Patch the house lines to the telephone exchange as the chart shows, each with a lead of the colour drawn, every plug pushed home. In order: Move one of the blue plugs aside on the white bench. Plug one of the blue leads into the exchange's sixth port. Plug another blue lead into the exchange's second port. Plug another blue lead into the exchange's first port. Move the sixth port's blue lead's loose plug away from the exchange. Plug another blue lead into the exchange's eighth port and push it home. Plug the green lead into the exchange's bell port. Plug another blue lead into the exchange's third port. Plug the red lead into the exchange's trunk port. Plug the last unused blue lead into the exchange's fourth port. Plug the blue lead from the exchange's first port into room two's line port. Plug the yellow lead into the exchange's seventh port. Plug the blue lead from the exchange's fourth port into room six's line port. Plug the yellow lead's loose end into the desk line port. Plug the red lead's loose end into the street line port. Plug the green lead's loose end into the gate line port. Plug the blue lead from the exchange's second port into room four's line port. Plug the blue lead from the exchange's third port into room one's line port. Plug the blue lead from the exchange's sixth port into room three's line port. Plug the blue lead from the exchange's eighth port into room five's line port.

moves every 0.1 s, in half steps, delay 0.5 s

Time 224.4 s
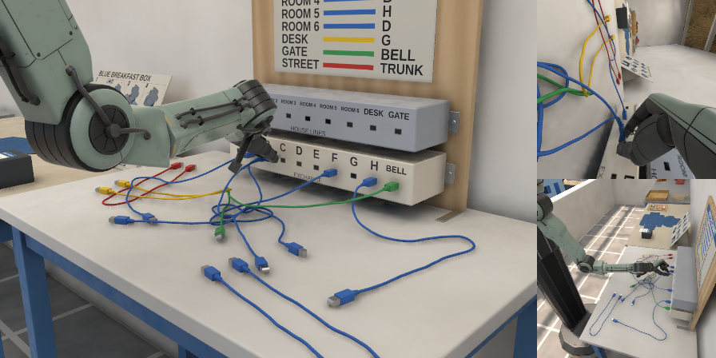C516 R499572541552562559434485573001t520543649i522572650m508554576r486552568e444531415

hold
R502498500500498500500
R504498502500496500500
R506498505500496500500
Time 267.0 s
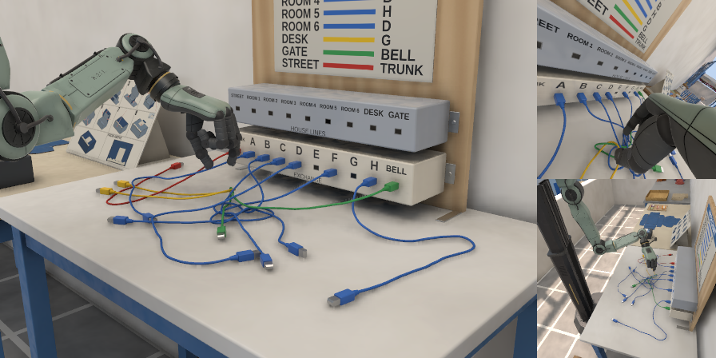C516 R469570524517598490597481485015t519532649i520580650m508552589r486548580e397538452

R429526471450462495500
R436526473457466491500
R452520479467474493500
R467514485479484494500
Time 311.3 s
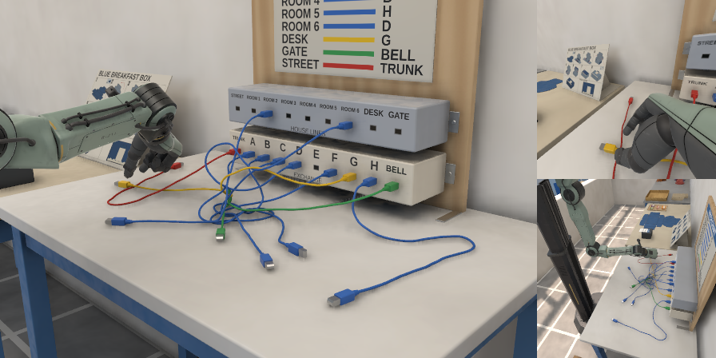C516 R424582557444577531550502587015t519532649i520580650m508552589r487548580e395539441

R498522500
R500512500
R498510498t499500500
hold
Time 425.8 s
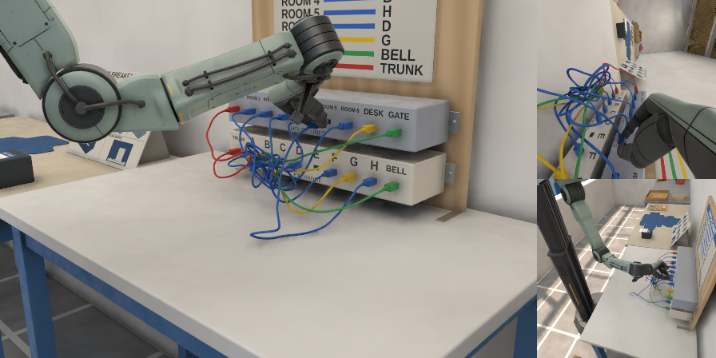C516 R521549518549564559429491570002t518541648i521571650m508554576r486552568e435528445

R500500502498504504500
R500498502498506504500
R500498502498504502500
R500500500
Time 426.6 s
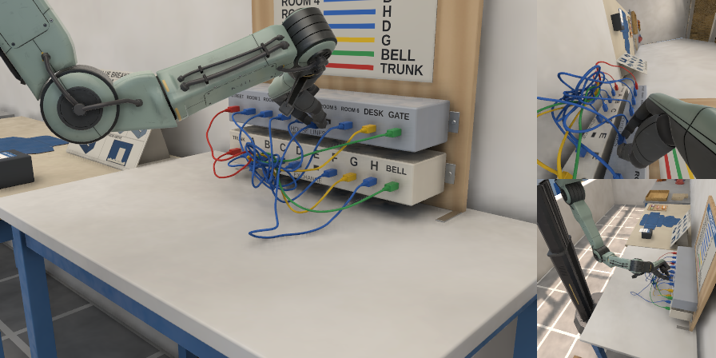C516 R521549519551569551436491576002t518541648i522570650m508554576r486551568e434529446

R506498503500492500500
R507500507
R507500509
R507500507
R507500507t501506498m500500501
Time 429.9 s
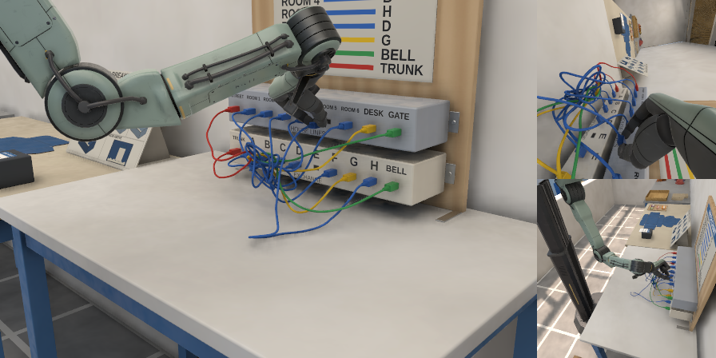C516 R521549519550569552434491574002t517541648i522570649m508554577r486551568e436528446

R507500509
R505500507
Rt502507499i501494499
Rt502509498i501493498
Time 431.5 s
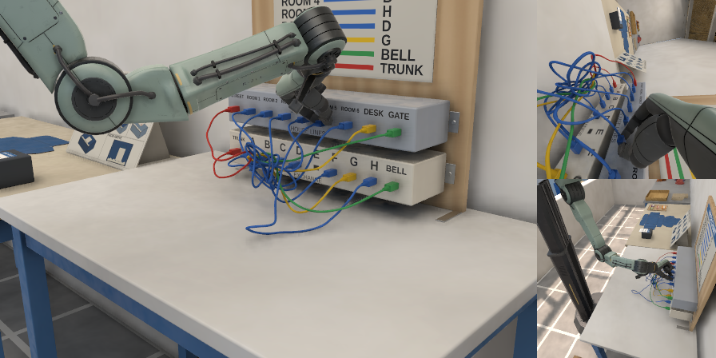C516 R524548523549569552435490575000t518542648i522569649m508554577r486551568e439526448

R501502506500504500500
hold
hold
R502502504t504529488i504473488
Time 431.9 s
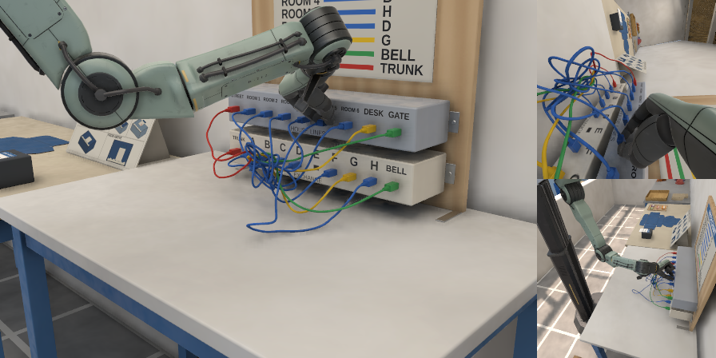C516 R525548524548569553433490574000t518542648i522569649m508553576r486551568e441525449

R500500502t501510497i501490497
Rt500499500i499500500
R498502502i499500500
R500500500i500501500
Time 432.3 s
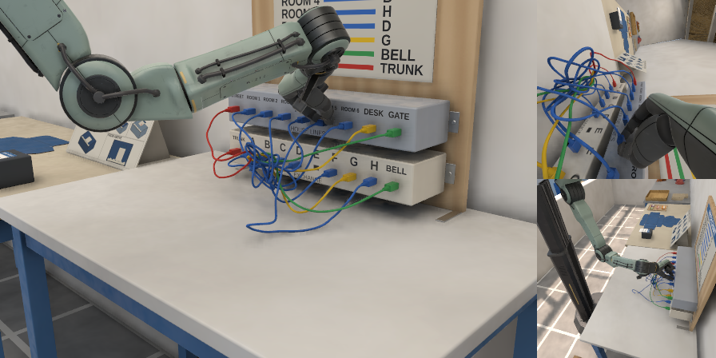C516 R525548524549569552434490575000t518542648i522569649m508553576r486551568e440525449

R498498498t501500500
R493484491t501498499i500503499
R485470486t501493500i499508500m500500502r500499503
R482460480t501492500i498510500m500500505r500499506
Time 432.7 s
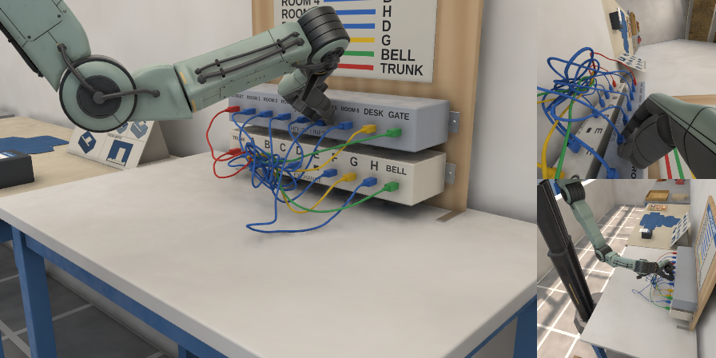C516 R525548524549569553434490575003t518539648i522570650m508553576r486551568e440526449

R480454476t501495501i499506501m500498509r500499506
R481454474i499502500m500498509r500499507
R483458472m499500506r500499506
R485460468m499501504r500499505
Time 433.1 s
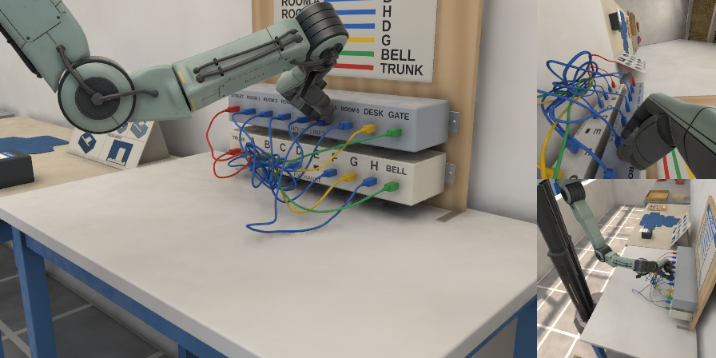C516 R524545522549569553434490575007t518537648i522573649m508553576r486551568e439526448

R486462464
R486462462m500500502
R488462463
R488462463m500500501
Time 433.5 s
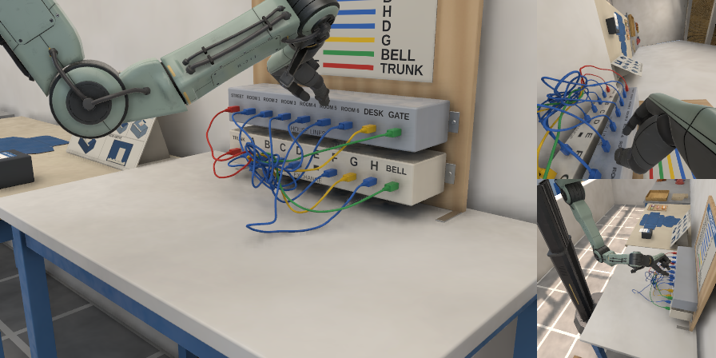C516 R520536517549569552434490575015t519532649i521580650m508551586r487549576e437527446

R486464462
R484468462
R479478470
R470516495
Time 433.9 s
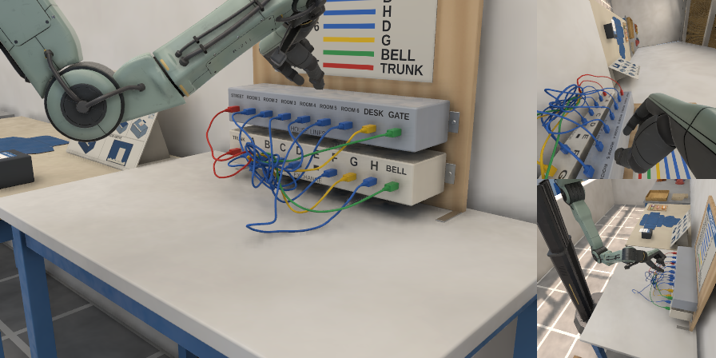C516 R517527509549569553434490575015t519532649i521580650m508552589r487549580e437528444

R465552523
R469558531
R476542522
R487520509
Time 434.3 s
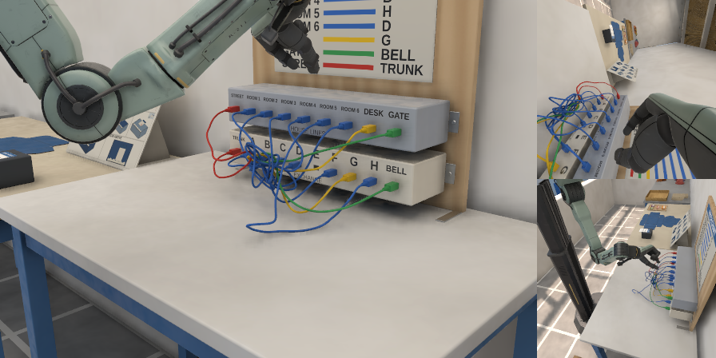C516 R513520500549569553434490575015t519532649i521580650m508552589r487549580e438528440

hold
hold
hold
hold
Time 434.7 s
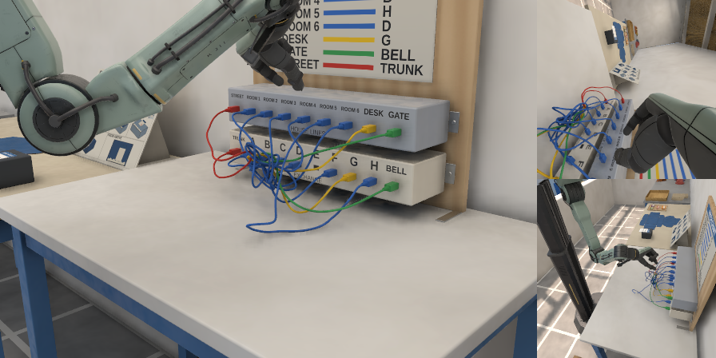C516 R506530505549569553434490575015t519532649i521580650m508552589r487549580e428532440

hold
hold
hold
hold
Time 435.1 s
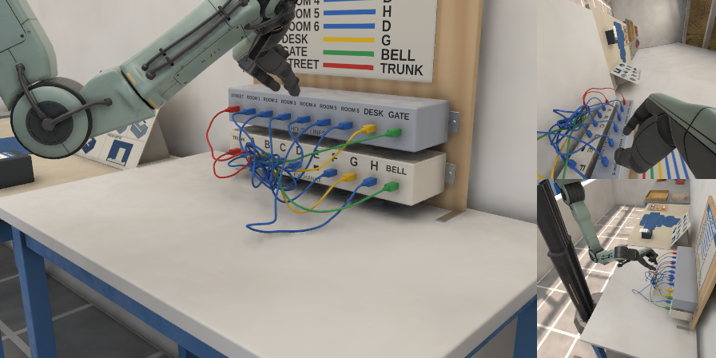C516 R506531504549569553434490575015t519532649i521580650m508552589r487549580e427532440

hold
hold
hold
hold
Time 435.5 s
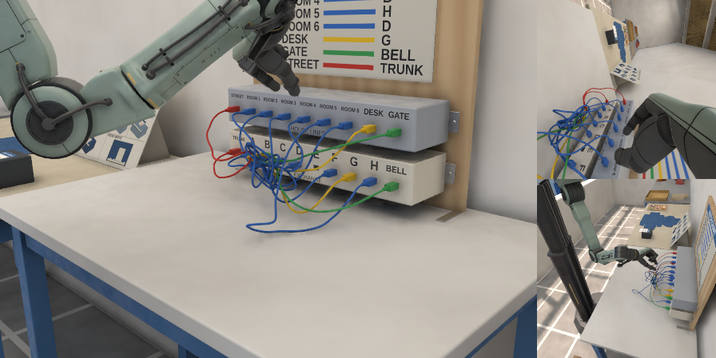C516 R506531504549569553434490575015t519532649i521580650m508552589r487549580e427532440

hold
hold
hold
hold
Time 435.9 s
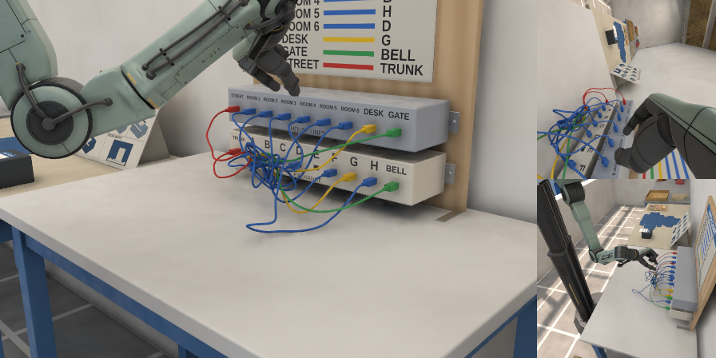C516 R506531504549569553434490575015t519532649i521580650m508552589r487549580e427532440

hold
hold
hold
hold
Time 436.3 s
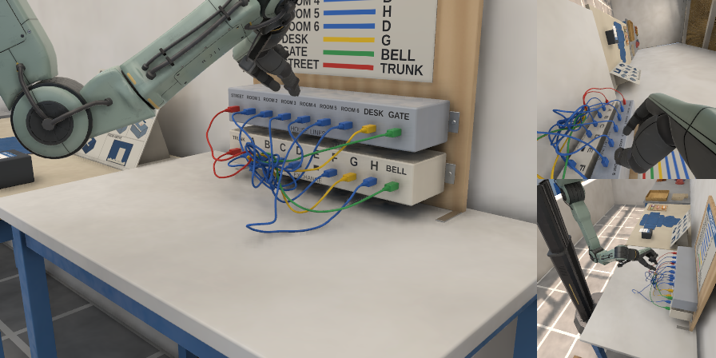C516 R506531504549569553434490575015t519532649i521580650m508552589r487549580e427532440

done
